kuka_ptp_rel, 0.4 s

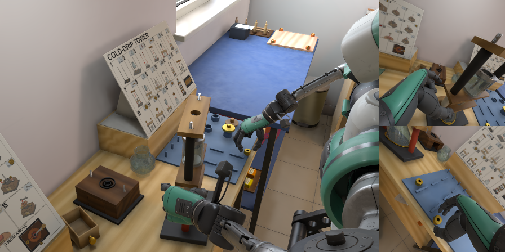R joints 83 99 -113 131 44 -29 33, 355 -311 819, 0 -1 -100, 94 35 0, 35, tips 15 22 124, 24 72 126, 6 72 125, -10 40 66, -22 39 59. L joints -16 115 -10 142 142 25 18, 411 145 984, 21 -82 -53, -97 -24 0, 48, tips 15 -3 125, 15 -90 125, 6 -44 75, -10 -40 66, -21 -39 60. Torso joints 266. Base. Camera 186 704 1565, 31 -78 -55, -92 -40 4

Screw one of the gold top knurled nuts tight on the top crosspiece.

R: PTP_REL {A1 -0.52, A2 -1.30, A3 -1.08, A4 -1.18, A5 -2.82, A6 1.08, A7 2.53}
R: GRIP(35.9)
L: GRIP(48.6)
